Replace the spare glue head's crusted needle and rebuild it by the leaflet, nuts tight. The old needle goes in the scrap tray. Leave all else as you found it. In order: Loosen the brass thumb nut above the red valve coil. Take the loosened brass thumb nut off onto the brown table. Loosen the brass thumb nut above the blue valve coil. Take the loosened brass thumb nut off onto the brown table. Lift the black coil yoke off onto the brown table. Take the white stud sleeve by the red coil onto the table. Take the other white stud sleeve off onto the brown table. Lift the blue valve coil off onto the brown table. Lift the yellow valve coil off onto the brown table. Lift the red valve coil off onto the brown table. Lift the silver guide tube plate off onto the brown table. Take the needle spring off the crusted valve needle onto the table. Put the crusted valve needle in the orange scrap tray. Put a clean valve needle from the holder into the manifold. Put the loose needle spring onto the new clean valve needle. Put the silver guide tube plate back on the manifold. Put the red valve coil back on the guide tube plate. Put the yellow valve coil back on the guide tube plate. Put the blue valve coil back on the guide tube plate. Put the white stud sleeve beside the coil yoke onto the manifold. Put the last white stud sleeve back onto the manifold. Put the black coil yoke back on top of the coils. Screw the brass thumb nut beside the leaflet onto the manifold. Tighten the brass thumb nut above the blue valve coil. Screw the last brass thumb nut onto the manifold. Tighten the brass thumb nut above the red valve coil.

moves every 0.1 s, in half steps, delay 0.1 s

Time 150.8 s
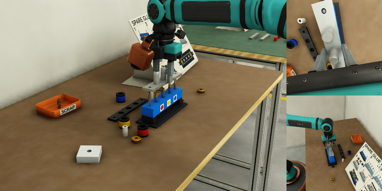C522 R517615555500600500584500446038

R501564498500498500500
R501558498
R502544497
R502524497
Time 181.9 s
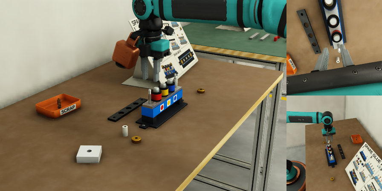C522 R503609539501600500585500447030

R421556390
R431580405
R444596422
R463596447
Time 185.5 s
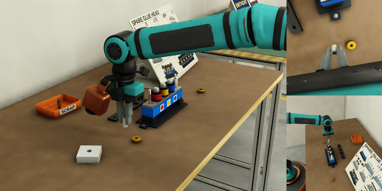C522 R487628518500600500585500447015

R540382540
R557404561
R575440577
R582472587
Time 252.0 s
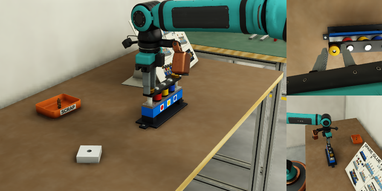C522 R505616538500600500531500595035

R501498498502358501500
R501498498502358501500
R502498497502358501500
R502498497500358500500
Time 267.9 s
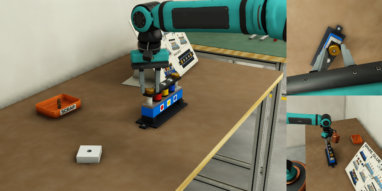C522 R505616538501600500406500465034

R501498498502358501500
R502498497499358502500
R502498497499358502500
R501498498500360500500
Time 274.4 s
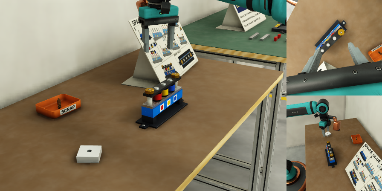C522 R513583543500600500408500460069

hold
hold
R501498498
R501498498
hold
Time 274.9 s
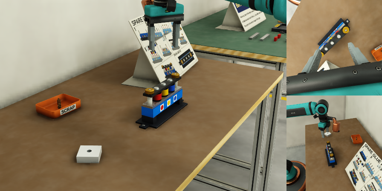C522 R517583546500600500409500460069

hold
hold
R501500498
hold
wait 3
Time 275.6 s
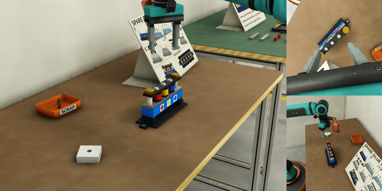C522 R517583546500600500409500460069

hold
hold
hold
hold
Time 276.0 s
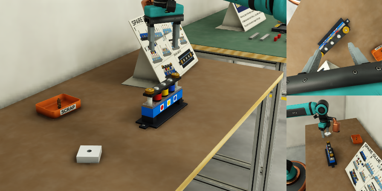C522 R517583546500600500409500460069

hold
hold
hold
hold
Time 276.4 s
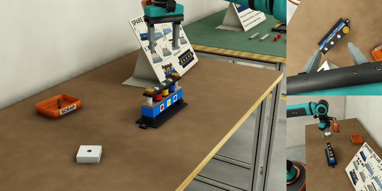C522 R517583546500600500409500460069

done
